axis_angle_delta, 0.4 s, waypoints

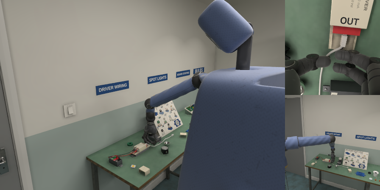R 911 -356 827, 1 0 -100, 97 22 1, 5, tips 0 -15 155, 15 13 157, -15 12 157. Base. Camera -215 597 1584, 77 -60 -22, -62 -79 -2

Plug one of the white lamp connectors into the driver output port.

position: -0.2 1.2 0.2; rotation: 0.73 0.01 0.68 0.1; gripper: 1.7; thumb: 0.0 -0.5 0.3; index: 0.0 0.8 0.5; middle: 0.0 0.7 0.3
